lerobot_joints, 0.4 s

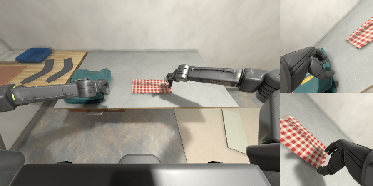R joints 94 47 -113 101 51 -52 72, 587 -202 921, 0 0 -100, 100 1 0, 50, tips 13 8 104, 18 71 106, 3 71 105, -11 71 102, -23 73 92. L joints 91 61 -111 125 28 -61 87, 513 213 945, 18 0 -98, -98 -1 -18, 30, tips 12 -18 104, 17 -60 105, 3 -61 105, -10 -61 102, -23 -63 92. Torso joints 738. Base. Head 0 52. Camera 130 -1 1401, 61 0 -79, 0 -100 0
{"right_j1.pos": 93.8, "right_j2.pos": 47.1, "right_j3.pos": -113.1, "right_j4.pos": 100.5, "right_j5.pos": 50.9, "right_j6.pos": -51.5, "right_j7.pos": 72.2, "right_grip.pos": 62, "right_thumb_x.pos": 12.9, "right_thumb_y.pos": 8.0, "right_thumb_z.pos": 104.3, "right_index_x.pos": 18.0, "right_index_y.pos": 70.8, "right_index_z.pos": 105.6, "right_middle_x.pos": 3.3, "right_middle_y.pos": 70.5, "right_middle_z.pos": 105.3, "right_ring_x.pos": -10.8, "right_ring_y.pos": 70.9, "right_ring_z.pos": 102.1, "right_little_x.pos": -23.1, "right_little_y.pos": 73.1, "right_little_z.pos": 91.6, "left_j1.pos": 91.2, "left_j2.pos": 61.3, "left_j3.pos": -111.0, "left_j4.pos": 125.3, "left_j5.pos": 28.5, "left_j6.pos": -61.4, "left_j7.pos": 87.0, "left_grip.pos": 38, "left_thumb_x.pos": 12.5, "left_thumb_y.pos": -17.8, "left_thumb_z.pos": 104.3, "left_index_x.pos": 17.5, "left_index_y.pos": -60.3, "left_index_z.pos": 105.3, "left_middle_x.pos": 3.4, "left_middle_y.pos": -60.9, "left_middle_z.pos": 105.2, "left_ring_x.pos": -10.5, "left_ring_y.pos": -61.4, "left_ring_z.pos": 102.0, "left_little_x.pos": -23.1, "left_little_y.pos": -62.8, "left_little_z.pos": 91.9, "t1.pos": 738.0, "forward.pos": 0.0, "left.pos": 0.0, "turn_left.pos": 0.0, "pan.pos": 0.0, "tilt.pos": 51.9}

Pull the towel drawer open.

{"right_j1.pos": 93.7, "right_j2.pos": 47.0, "right_j3.pos": -113.1, "right_j4.pos": 100.3, "right_j5.pos": 50.9, "right_j6.pos": -51.4, "right_j7.pos": 72.1, "right_grip.pos": 62, "right_thumb_x.pos": 12.9, "right_thumb_y.pos": 8.0, "right_thumb_z.pos": 104.3, "right_index_x.pos": 17.9, "right_index_y.pos": 70.9, "right_index_z.pos": 105.6, "right_middle_x.pos": 3.4, "right_middle_y.pos": 70.7, "right_middle_z.pos": 105.3, "right_ring_x.pos": -10.8, "right_ring_y.pos": 71.1, "right_ring_z.pos": 102.1, "right_little_x.pos": -22.9, "right_little_y.pos": 72.3, "right_little_z.pos": 91.6, "left_j1.pos": 73.8, "left_j2.pos": 79.2, "left_j3.pos": -116.8, "left_j4.pos": 136.9, "left_j5.pos": -16.6, "left_j6.pos": -59.3, "left_j7.pos": 103.8, "left_grip.pos": 37, "left_thumb_x.pos": 12.5, "left_thumb_y.pos": -18.5, "left_thumb_z.pos": 104.7, "left_index_x.pos": 17.4, "left_index_y.pos": -60.4, "left_index_z.pos": 105.3, "left_middle_x.pos": 3.4, "left_middle_y.pos": -60.9, "left_middle_z.pos": 105.2, "left_ring_x.pos": -10.5, "left_ring_y.pos": -61.2, "left_ring_z.pos": 102.0, "left_little_x.pos": -23.1, "left_little_y.pos": -62.7, "left_little_z.pos": 91.8, "t1.pos": 738.0, "forward.pos": 0.2, "left.pos": -0.1, "turn_left.pos": 0.0, "pan.pos": 0.0, "tilt.pos": 51.9}
